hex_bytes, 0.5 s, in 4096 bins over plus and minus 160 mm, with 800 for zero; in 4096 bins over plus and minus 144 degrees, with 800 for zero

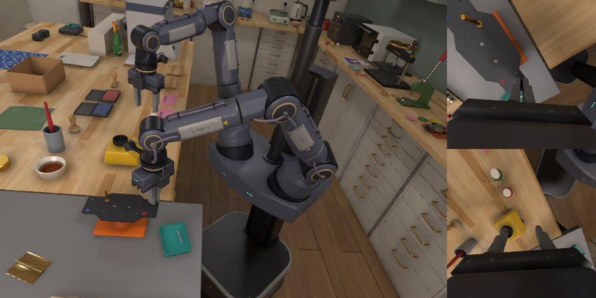R -198 488 873, 0 100 -1, 92 0 -40, 60. L -114 616 570, 0 100 0, 60 0 80, 5. Camera 702, 8 59 81, 99 -14 0

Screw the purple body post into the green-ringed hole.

8008008008008008007557FF8008008027FEB88FFF
